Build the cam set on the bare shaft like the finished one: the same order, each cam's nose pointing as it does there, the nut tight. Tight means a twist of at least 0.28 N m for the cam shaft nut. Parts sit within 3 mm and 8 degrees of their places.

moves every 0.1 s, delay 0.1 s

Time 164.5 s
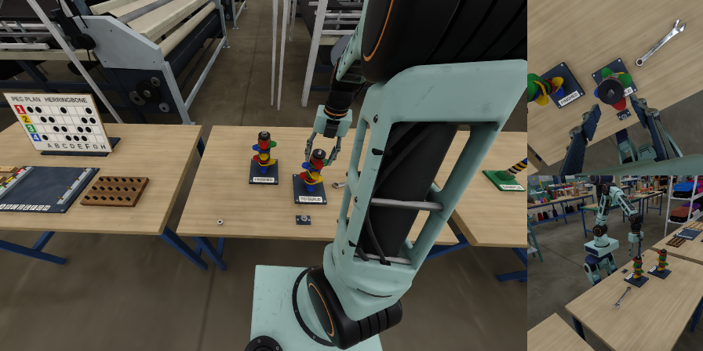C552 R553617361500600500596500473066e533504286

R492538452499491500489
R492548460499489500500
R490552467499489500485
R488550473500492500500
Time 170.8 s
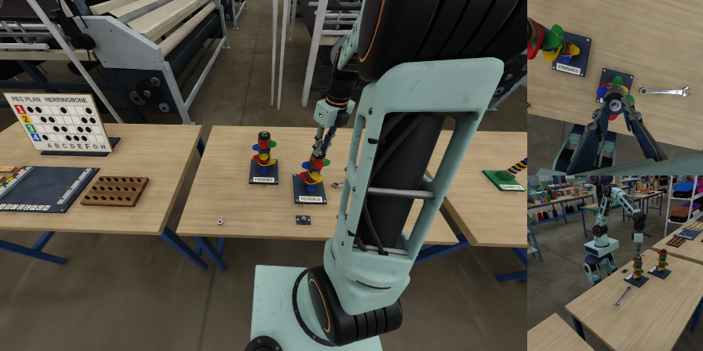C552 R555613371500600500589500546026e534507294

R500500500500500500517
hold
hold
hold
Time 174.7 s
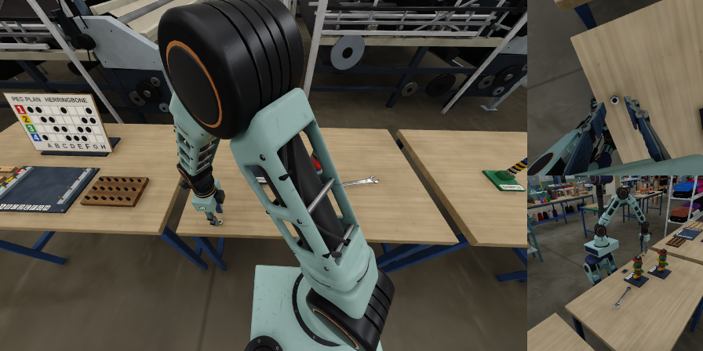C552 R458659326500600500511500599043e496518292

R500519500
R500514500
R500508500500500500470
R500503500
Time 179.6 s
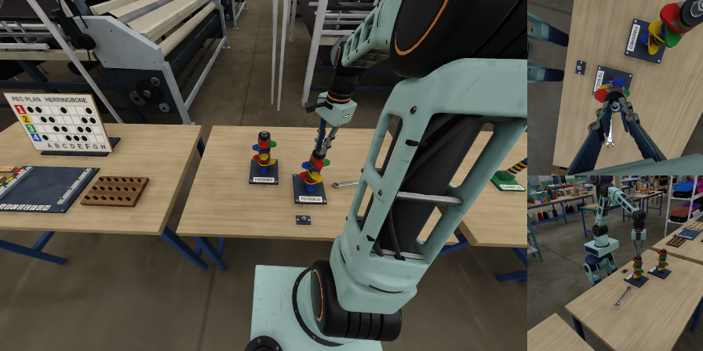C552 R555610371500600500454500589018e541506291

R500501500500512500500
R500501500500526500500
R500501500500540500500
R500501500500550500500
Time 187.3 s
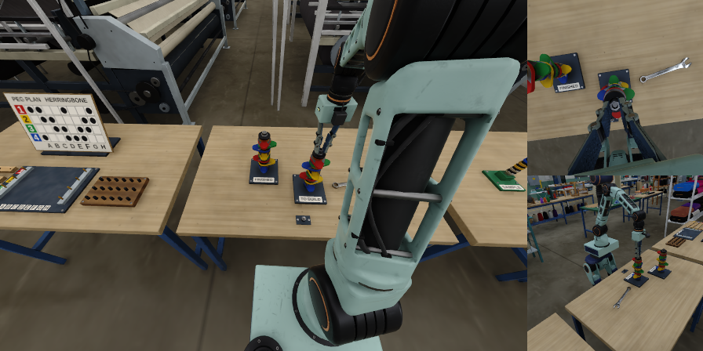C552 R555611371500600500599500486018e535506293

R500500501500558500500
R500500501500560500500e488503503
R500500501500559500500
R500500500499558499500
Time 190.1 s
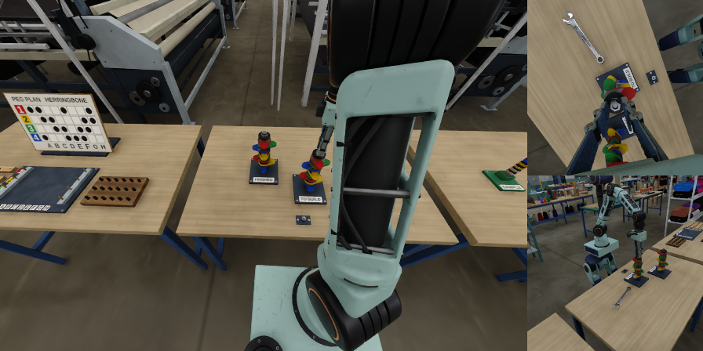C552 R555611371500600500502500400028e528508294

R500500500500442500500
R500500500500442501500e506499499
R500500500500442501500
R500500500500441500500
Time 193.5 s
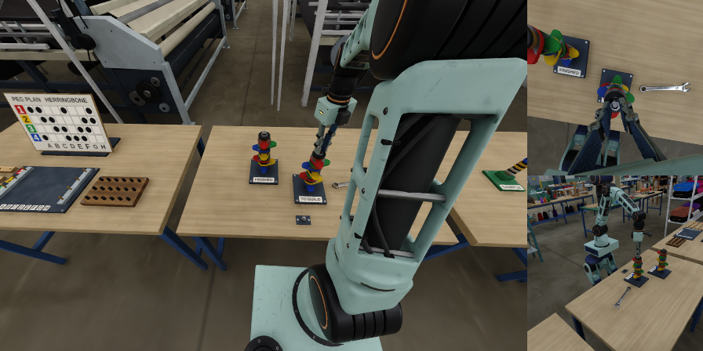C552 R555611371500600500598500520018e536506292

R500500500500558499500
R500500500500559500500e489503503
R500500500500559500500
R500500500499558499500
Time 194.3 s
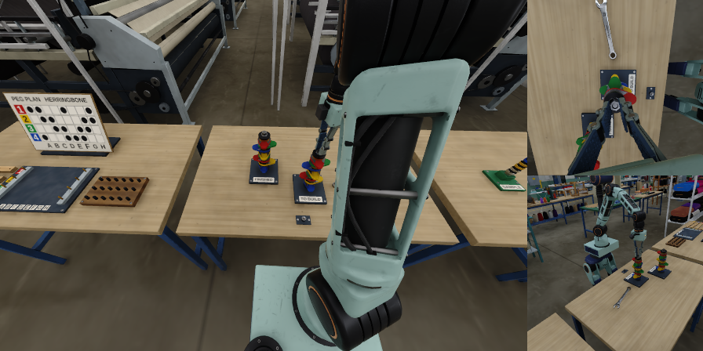C552 R555611371500600500502500400018e527508294

R500501500499559500500
R500501500500558500500
R500501500500558499500e483505505
R500501500499559499500
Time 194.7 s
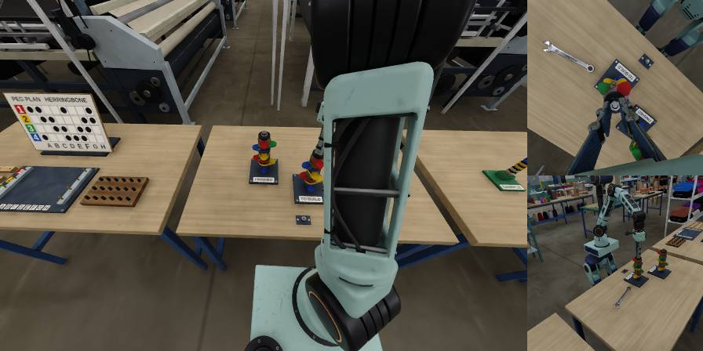C552 R555611371500600500423500436018e522510296

R500501500499556499500
R500501500500544500500
R500501500500528500510
R500501500500513500500
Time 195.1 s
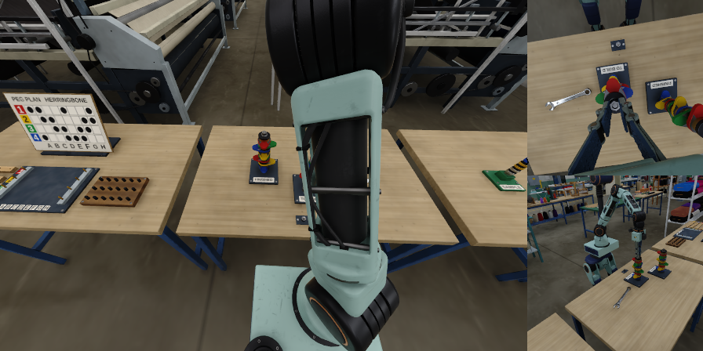C552 R555611371499600500400499502018e516512298

hold
hold
R500500500500498500500
R500500500500487500500
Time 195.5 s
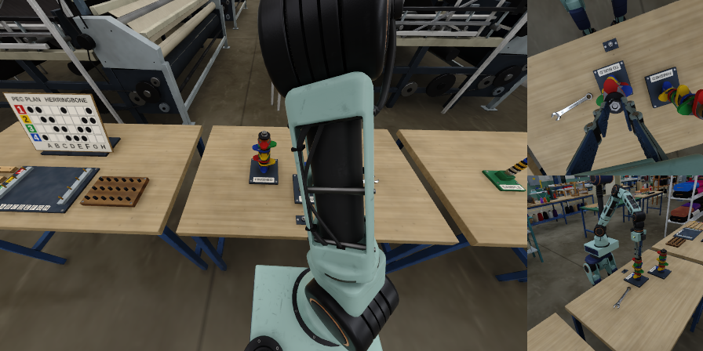C552 R555611371500600500400500509028e516512298

R500500500500474500500
R501499500500459500500
R500499500500447500500
R500500500500442500500
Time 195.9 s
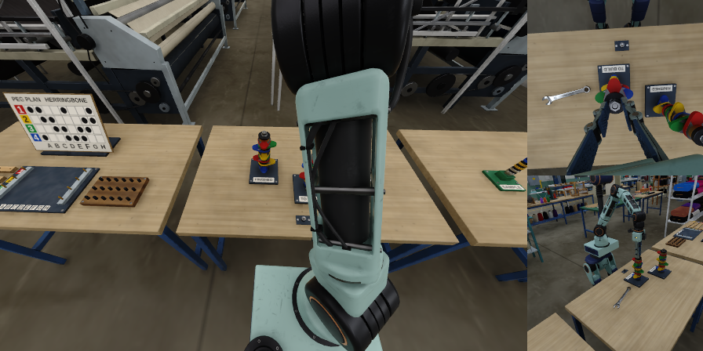C552 R555611371500600500407500463028e521510296

R500500500500442500500
R500500500500441500500
R500499500501441501500
R500500500500442501500
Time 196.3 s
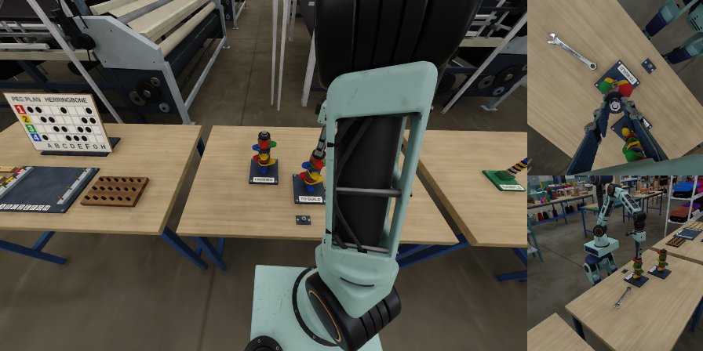C552 R555611371500600500470500405028e527508294

R500500500500441500500
R500500500500441500500
R500500500500441501500e506499498
R500500500500442501500
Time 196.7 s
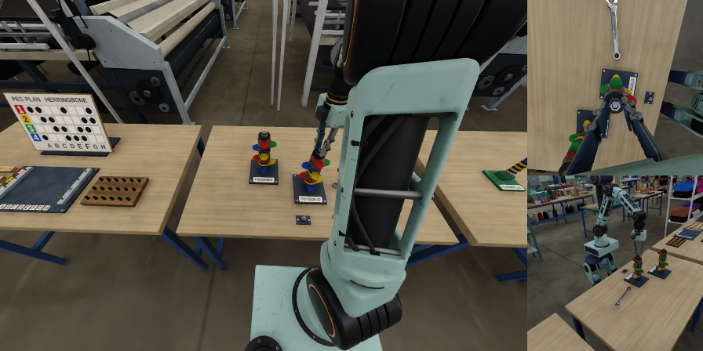C552 R555611371500600500554500416028e531507293

R500500500500441500500
R501499500500442500500
R500500500500442500500
R499500500500441501500
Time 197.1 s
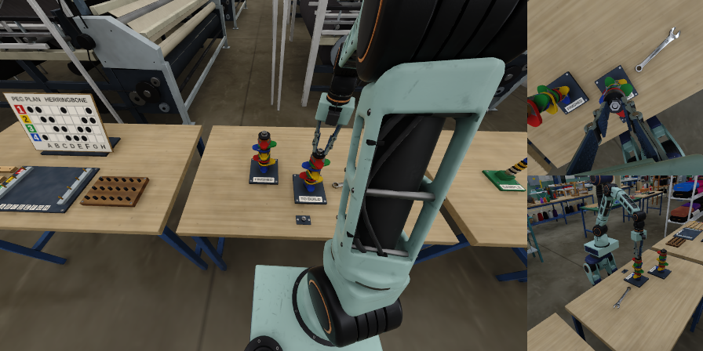C552 R555611371500600500599500488028e535507293

R500500500500441501500
R500500500500441500500
R500500500501441500500
R500500500500442500500
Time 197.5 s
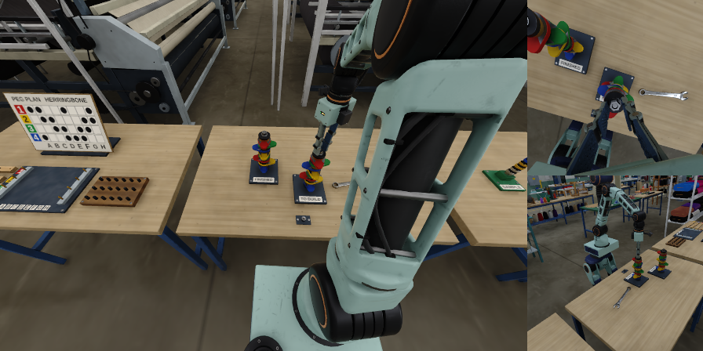C552 R555611371500600500572500570028e538506292

R500500500500442500500
R500500500500442501500
R500500500500443501500
R500500500500456500500
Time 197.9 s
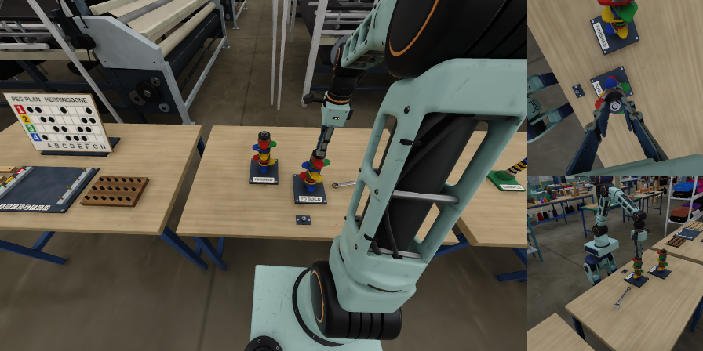C552 R555611371500600500493500600028e542506291

R500500500500473500485
R500500500500487500500
R500500500500496500500
hold
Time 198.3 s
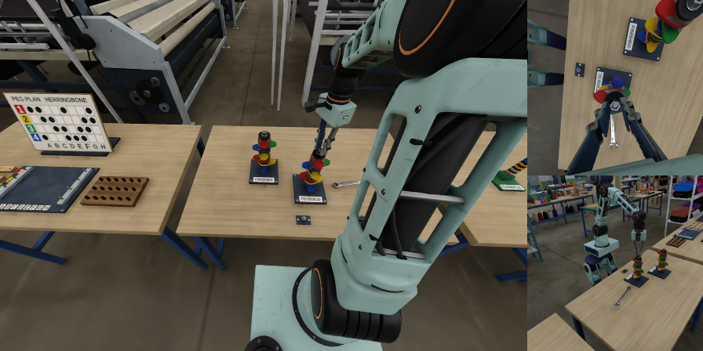C552 R555611371500600500459500591019e542506291

hold
hold
hold
hold
R500500500500513500500
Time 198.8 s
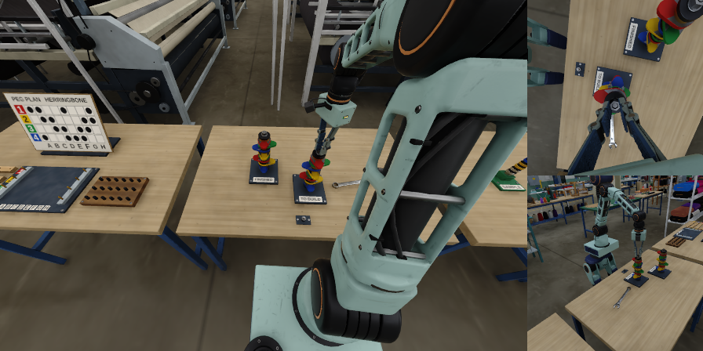C552 R555611371500600500458500591018e542506291

R500500500500527500500
R500500500500542500500
R500500500500553500500e490500502
R500500500500558499500
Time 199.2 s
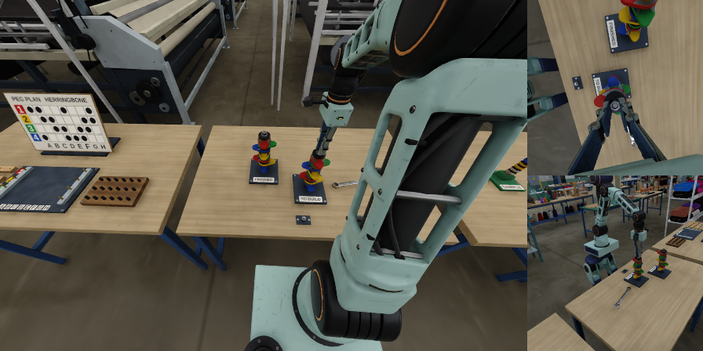C552 R555611371500600500515500599018e540506292

R500500500500559499500
R500500500500559500500
R500500500500559500500
R500500500500559500500
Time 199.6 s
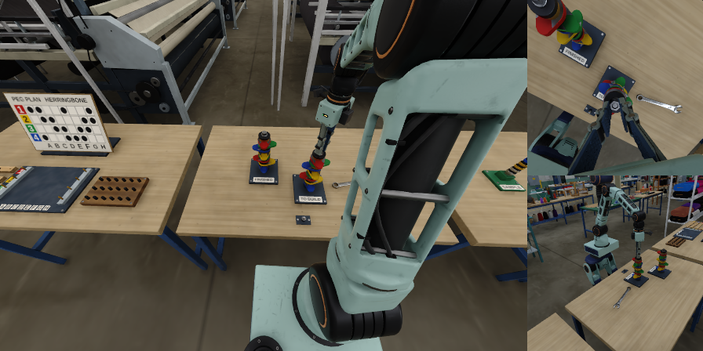C552 R555611371500600500586500551018e537506292

R500501501500559500500
R500501501500559500500
R500501501500558500500
R500501501499559500500
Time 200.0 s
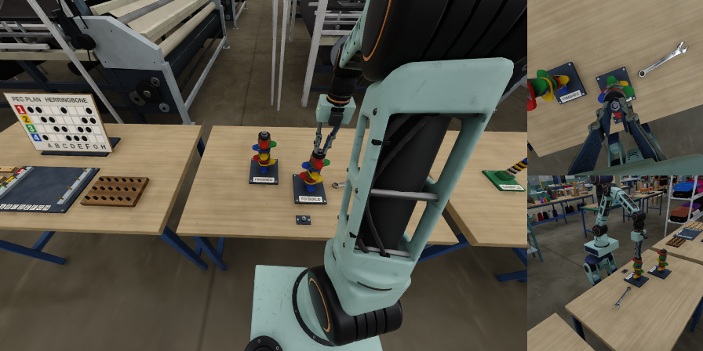C552 R555611371500600500597500477018e535507293

R500501501499560500500
R500501500500559499500
R500501500500559499500e487502502
R501501500500558499500
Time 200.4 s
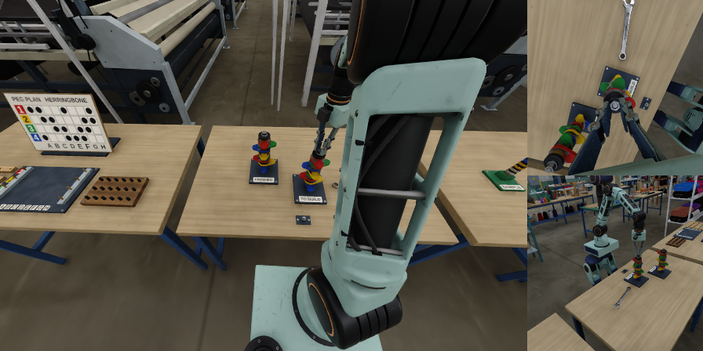C552 R555611371500600500543500410018e531507294

R501501500500559500500
R501501500500558500500
R500501500499559499500
R500501500499558499500
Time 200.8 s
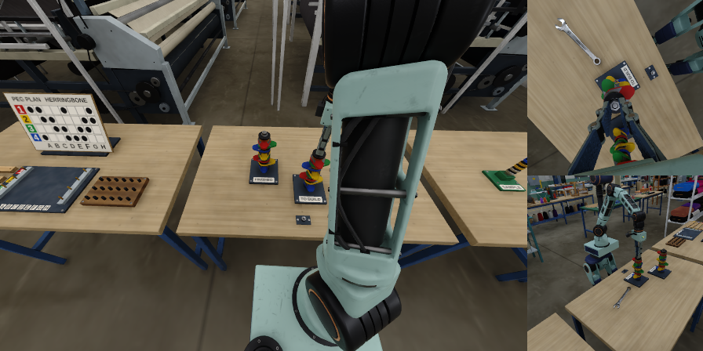C552 R555611371500600500449500414018e525509295

R500501500499559500500
R501501500500559500500e482507506
R500501500500556499500
R500501500499544499500
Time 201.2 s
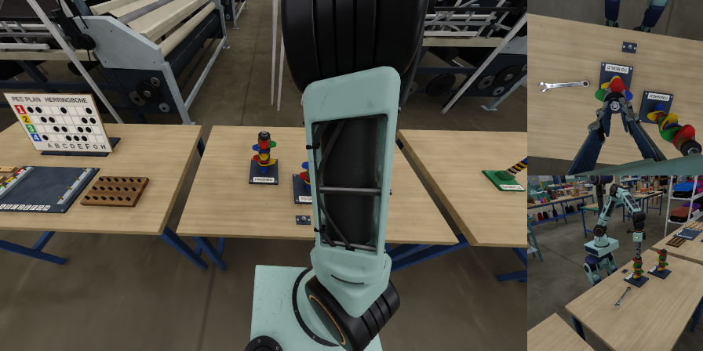C552 R555611371500600500401500483018e518511297

R500501500499528499510
R500501500500513500500
R500500500500504500500
hold
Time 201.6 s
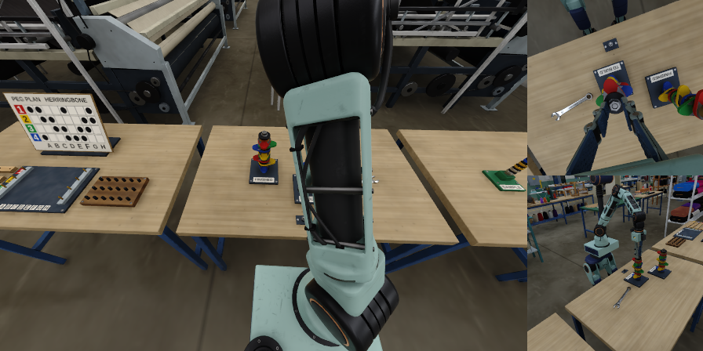C552 R555611371500600500400500510028e516512298

R500500500500497500500
R500501500500487500500
R500500500500474500500
R500500500500459500500
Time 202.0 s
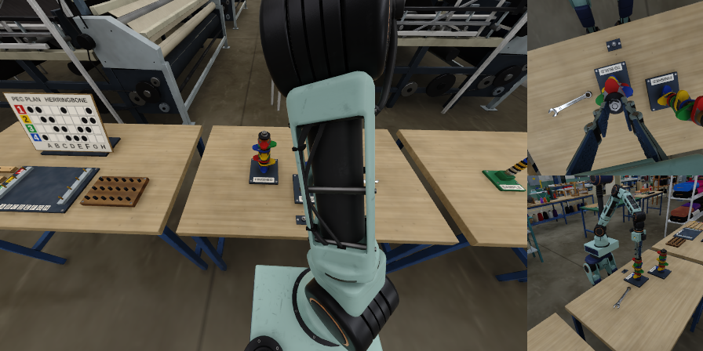C552 R555612371500600500400500490028e517512297

R500500500500447500500
R501499500500442500500
R500499500500441501500
R500500500500441501500
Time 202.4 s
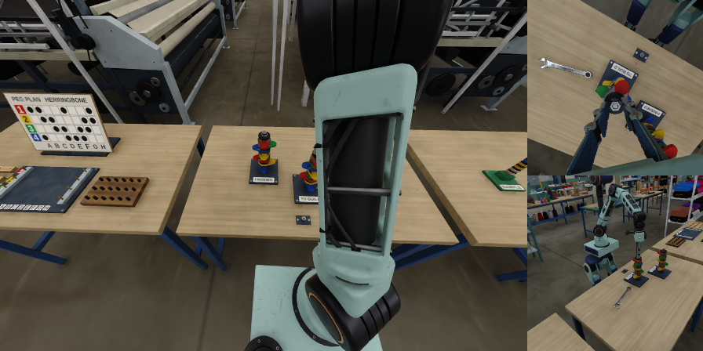C552 R555611371500600500440500420028e524509296

R500500500501441500500
R500500500501441500500
R500500500500441501500
R500500500500441501500
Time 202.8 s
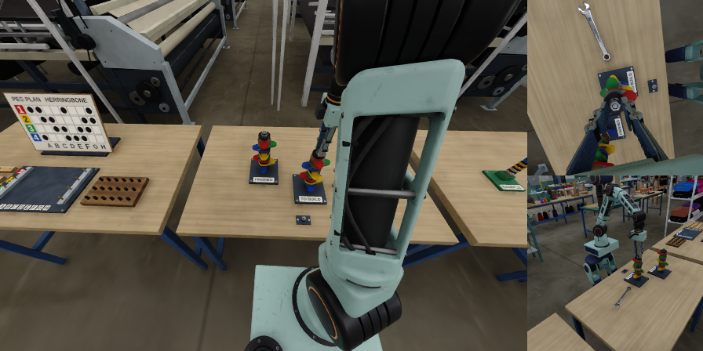C552 R555611371500600500513500401028e528508294

R500500500500441500500
R500500499500441500500
R500500500500441500500
R500500500500442500500
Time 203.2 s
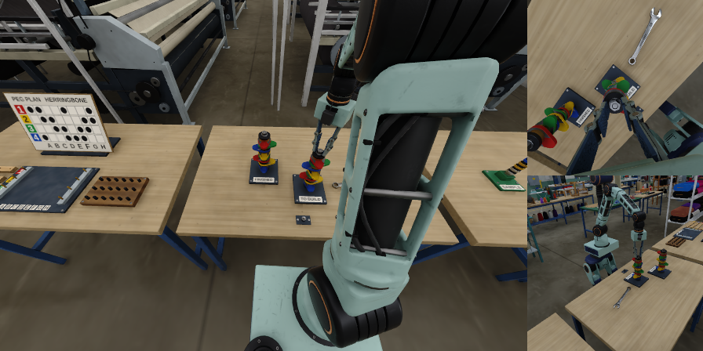C552 R555612371500600500590500457028e534507293

R500500500500441500500
R500500500500442501500e504500500
R500500500500441501500
R500500500500441500500
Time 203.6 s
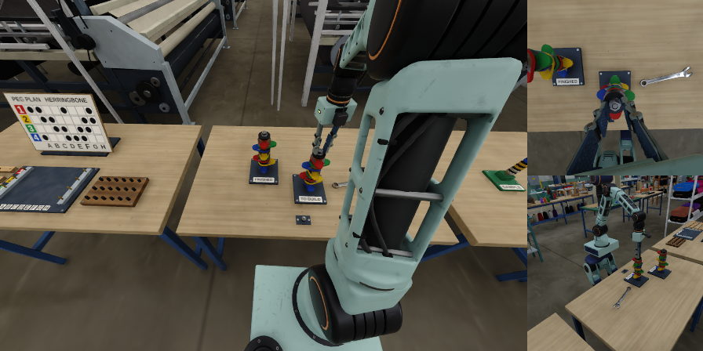C552 R555612371500600500591500542028e536506292

R500499500500441500500
R500500500500441500500
R500500500500441500500
R500500500500441500500
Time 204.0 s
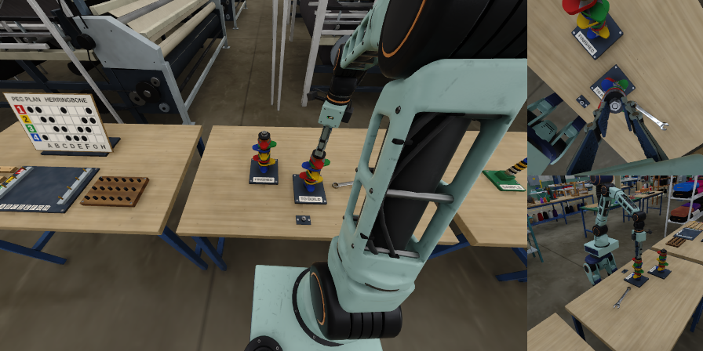C552 R555611371500600500525500597028e540506292

R500500500500444501500
R500500500500457501500
R500500500500472500480
R500500500500486500500
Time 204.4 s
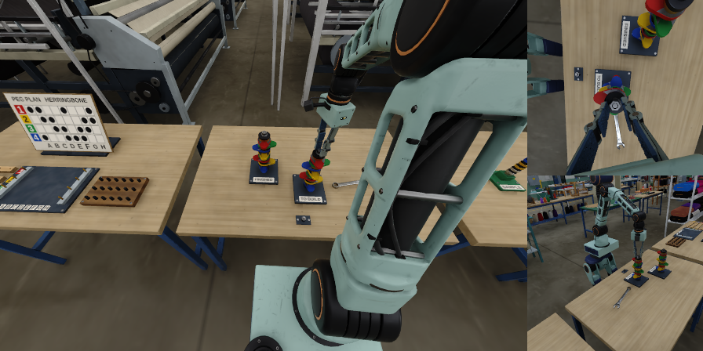C552 R555611371500600500465500594028e542506292

hold
R500500500
hold
hold
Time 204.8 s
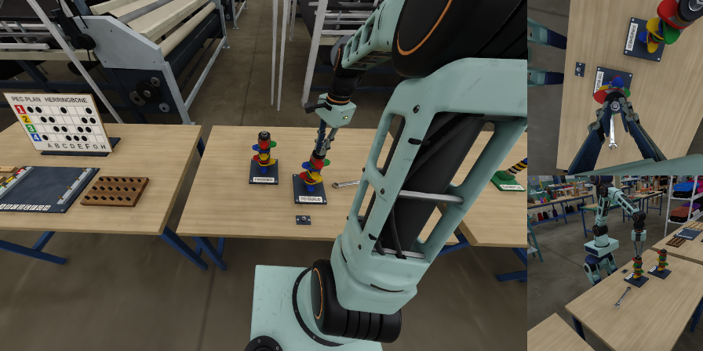C552 R555611371500600500458500591018e542506292

hold
hold
R500500500500513500500
R500500500500527500500
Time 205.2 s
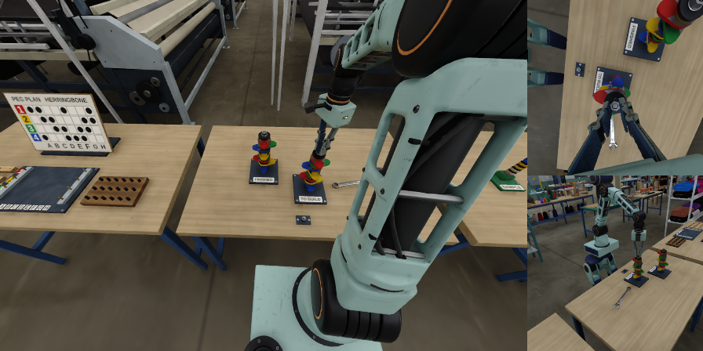C552 R555611371500600500465500594018e542506292

R500500500500540500500
R500500500500549499500
R500500500500553499500
R500500500500553499500
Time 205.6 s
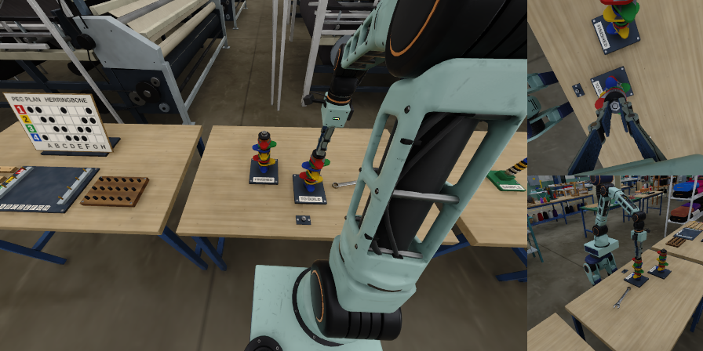C552 R555611371500600500532500595018e540506292

R500500500500555500500
R500500500500555500500e490501502
R500500500500554499500
R500500500499553499500
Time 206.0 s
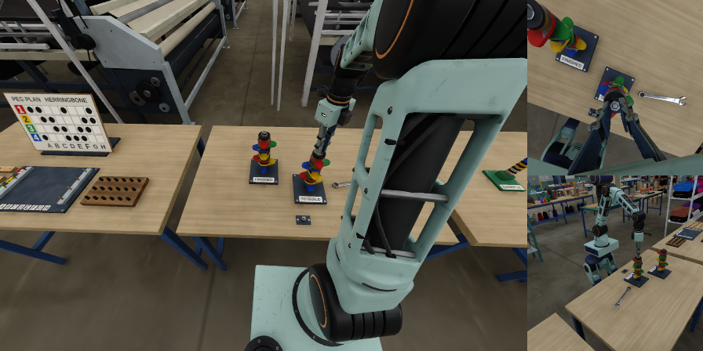C552 R555611371500600500587500550018e537506292

R500500500500554500500
R500500500500555500500
R500500500500554500500
R500500500500554500500
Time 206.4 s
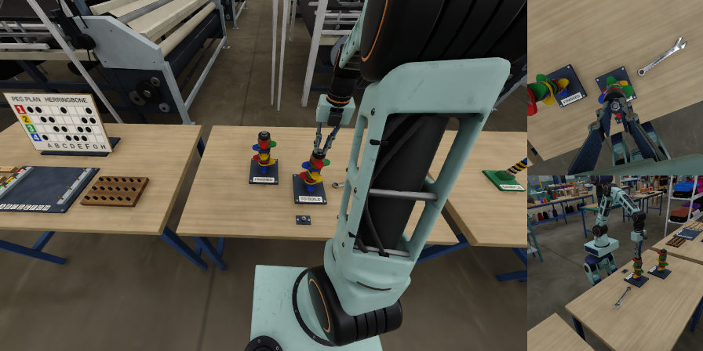C552 R555611371500600500596500472018e534507293

R500500500500554500500
R500500500499555500500
R500500500499554500500
R500501500500555500500
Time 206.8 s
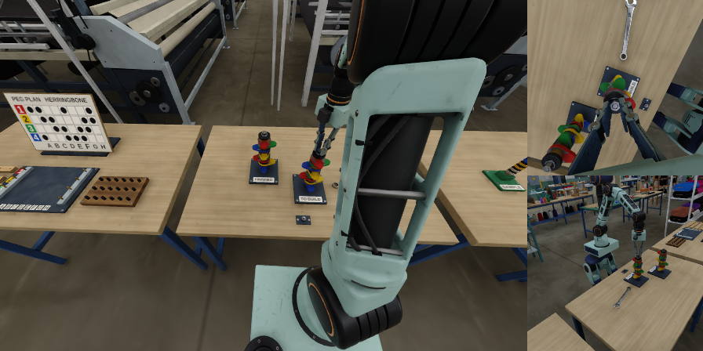C552 R555612371500600500536500407018e530507294

R500501500500554499500e487503504
R500501500499553499500
R500500500499543499500
R500500500499532500500
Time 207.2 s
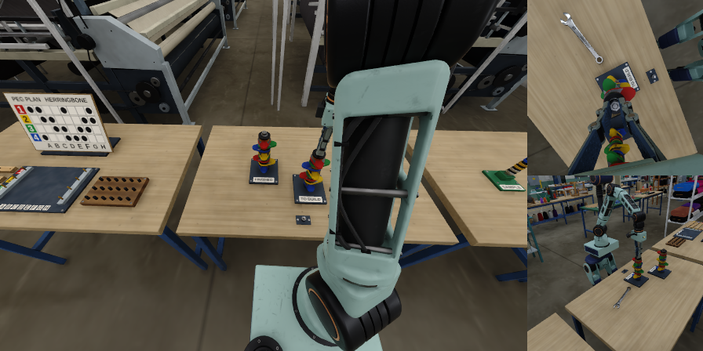C552 R555612371500600500463500407018e526508295

R500500500500525500500
R500501500500522500500
R500501500500517500500
R500501500500513500500
